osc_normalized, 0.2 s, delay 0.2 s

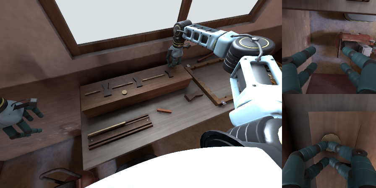R 580 -411 111, 1 -2 -100, -100 -1 -1, 0, tips 19 -9 128, 19 5 128, -19 6 129, -19 -6 129. L 402 321 160, 0 0 -100, -100 -6 0, 49, tips 19 33 131, 19 -32 131, -19 -32 131, -19 32 131. Base. Head -20 54. Camera 120 -23 570, 55 -20 -81, -34 -94 0

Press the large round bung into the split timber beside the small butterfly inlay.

[-0.003, 0.001, 0.007, 0.000, 0.000, 0.000, 0.78, 0.000, -0.059, 0.014, 0.000, 0.064, 0.020, 0.000, 0.067, 0.022, 0.000, -0.068, 0.022, -0.007, 0.000, 0.003, 0.000, 0.000, 0.000, 0.12, 0.000, 0.000, 0.000, 0.000, 0.000, 0.000, 0.000, 0.000, 0.000, 0.000, 0.000, 0.000, 0.000, 0.000, 0.000, 0.000, 0.000]
